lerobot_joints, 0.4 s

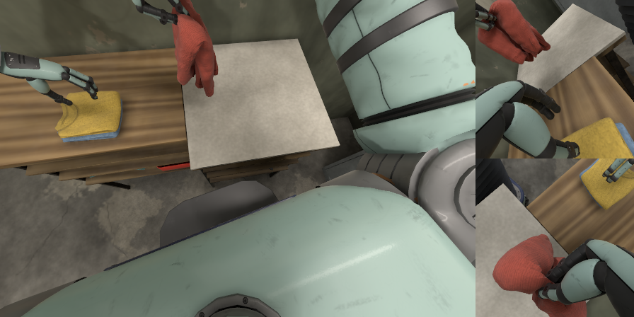R joints 115 28 -76 65 154 -140 34, 510 -50 254, -12 -76 -64, 10 64 -77, 0, tips 13 30 106, 18 42 105, 4 42 105. L joints 70 75 -55 96 141 -80 -31, 506 235 127, -1 0 -100, -9 100 0, 44, tips 13 -11 105, 18 -68 106, 4 -68 105. Torso joints 204. Base. Head -20 63. Camera 138 -19 475, 26 -16 -95, -34 -94 6
{"right_j1.pos": 114.5, "right_j2.pos": 28.0, "right_j3.pos": -75.5, "right_j4.pos": 65.2, "right_j5.pos": 154.4, "right_j6.pos": -139.7, "right_j7.pos": 34.4, "right_grip.pos": 0, "right_thumb_x.pos": 12.6, "right_thumb_y.pos": 30.2, "right_thumb_z.pos": 105.8, "right_index_x.pos": 17.5, "right_index_y.pos": 42.0, "right_index_z.pos": 105.5, "right_middle_x.pos": 3.6, "right_middle_y.pos": 42.4, "right_middle_z.pos": 104.7, "left_j1.pos": 70.2, "left_j2.pos": 74.7, "left_j3.pos": -54.7, "left_j4.pos": 96.4, "left_j5.pos": 141.1, "left_j6.pos": -79.5, "left_j7.pos": -30.9, "left_grip.pos": 55, "left_thumb_x.pos": 12.9, "left_thumb_y.pos": -11.1, "left_thumb_z.pos": 104.7, "left_index_x.pos": 17.6, "left_index_y.pos": -67.6, "left_index_z.pos": 105.6, "left_middle_x.pos": 3.7, "left_middle_y.pos": -67.8, "left_middle_z.pos": 105.3, "t1.pos": 204.0, "forward.pos": 0.0, "left.pos": 0.0, "turn_left.pos": 0.0, "pan.pos": -20.3, "tilt.pos": 63.0}

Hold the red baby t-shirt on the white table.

{"right_j1.pos": 114.6, "right_j2.pos": 28.0, "right_j3.pos": -75.6, "right_j4.pos": 65.2, "right_j5.pos": 154.4, "right_j6.pos": -139.7, "right_j7.pos": 34.5, "right_grip.pos": 0, "right_thumb_x.pos": 16.1, "right_thumb_y.pos": 60.2, "right_thumb_z.pos": 92.2, "right_index_x.pos": 15.7, "right_index_y.pos": 22.8, "right_index_z.pos": 95.7, "right_middle_x.pos": 4.1, "right_middle_y.pos": 34.3, "right_middle_z.pos": 100.4, "left_j1.pos": 70.2, "left_j2.pos": 74.7, "left_j3.pos": -54.7, "left_j4.pos": 96.4, "left_j5.pos": 141.0, "left_j6.pos": -79.5, "left_j7.pos": -30.9, "left_grip.pos": 54, "left_thumb_x.pos": 12.7, "left_thumb_y.pos": -10.4, "left_thumb_z.pos": 104.8, "left_index_x.pos": 17.6, "left_index_y.pos": -67.6, "left_index_z.pos": 105.6, "left_middle_x.pos": 3.8, "left_middle_y.pos": -68.5, "left_middle_z.pos": 104.9, "t1.pos": 204.0, "forward.pos": 0.0, "left.pos": -0.1, "turn_left.pos": 0.0, "pan.pos": -20.3, "tilt.pos": 63.0}
